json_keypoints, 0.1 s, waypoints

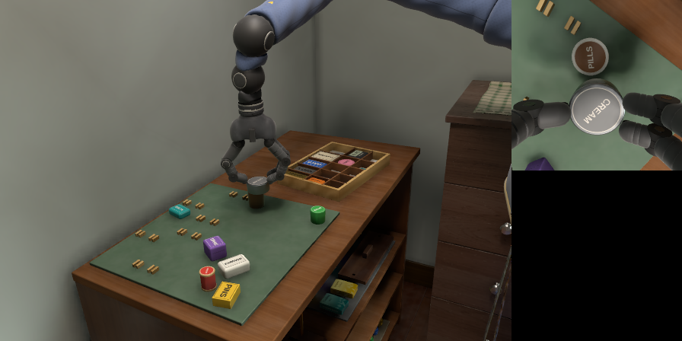R 730 -68 106, -2 -1 -100, -94 -34 2, 48, tips 0 -36 160, 15 34 161, -15 33 160. Camera 322 902 597, 36 -84 -40, -93 -36 -7
{"arm": {"points": [732.3, -66.8, 225.6, 761.9, -56.3, 104.9, 698.3, -79.1, 106.2], "thumb": [0.0, -36.5, 160.1], "index": [15.2, 33.7, 160.8], "middle": [-15.2, 33.4, 160.3]}}

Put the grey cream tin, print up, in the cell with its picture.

{"arm": {"points": [713.9, -148.8, 226.3, 735.6, -154.5, 105.5, 684.6, -141.9, 107.2], "thumb": [0.0, -31.3, 157.8], "index": [15.2, 28.8, 159.4], "middle": [-15.2, 29.5, 159.2]}}
